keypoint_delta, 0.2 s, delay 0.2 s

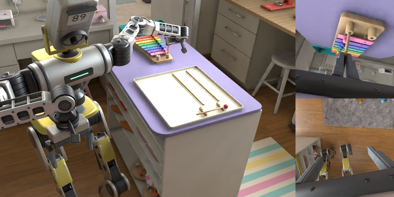R -215 701 692, 0 100 0, -77 0 -63, 110. L 143 820 1742, -31 63 71, -92 0 -40, 7. Base. Camera 1719, 1 58 82, 100 -2 0

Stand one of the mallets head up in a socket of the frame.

L500505500507501503494501497 B500500500
